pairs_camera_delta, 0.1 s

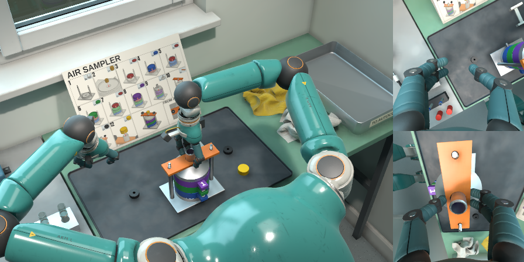R -17 75 1450, 2 71 70, -51 -59 62, 41, tips 0 -30 145, 12 28 146, -12 28 146. L -270 82 1385, 2 36 93, 100 -2 -1, 39, tips 0 28 146, 12 -27 147, -12 -27 147. Base. Camera 1222, -1 -72 -70

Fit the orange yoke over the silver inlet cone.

R: position x=+0 y=-1 z=-1 rotation rx=-0.1 ry=+0.0 rz=+0.0 grip=+3 thumb thumb_x=+0 thumb_y=-2 thumb_z=+0 index index_x=+0 index_y=+3 index_z=+0 middle middle_x=+0 middle_y=+3 middle_z=+0 | L: position x=+18 y=-3 z=+7 rotation rx=-2.8 ry=-7.6 rz=-7.9 grip=-1 thumb thumb_x=+0 thumb_y=+0 thumb_z=+0 index index_x=+0 index_y=+0 index_z=+0 middle middle_x=+0 middle_y=+0 middle_z=+0
